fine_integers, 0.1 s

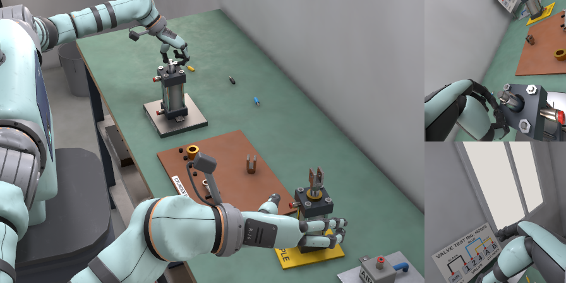R 410 -419 491, 72 57 -39, 63 -77 4, 81, tips 13 -10 103, 18 89 104, 3 90 105. L 407 539 166, 1 0 -100, -91 42 -1, 4, tips 16 -26 91, 17 -48 91, 6 -38 59. Base. Camera 161 -938 1066, 18 76 -62, 97 -25 -3
40961,-41863,49103,-22188,-8244,-14969,8060,1260,-1034,10330,1784,8897,10428,338,8962,10529,40727,53900,16640,-16786,26416,-39,437,1621,-2607,9130,1662,-4789,9131,570,-3818,5851,0,0,0

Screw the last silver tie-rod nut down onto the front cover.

41015,-41799,49108,-22197,-8255,-14966,8060,1258,-1032,10331,1784,8896,10429,337,8961,10529,40776,53965,16571,-16794,26421,-50,0,1339,-3602,8728,1727,-4024,8700,569,-3818,5862,1,3,0
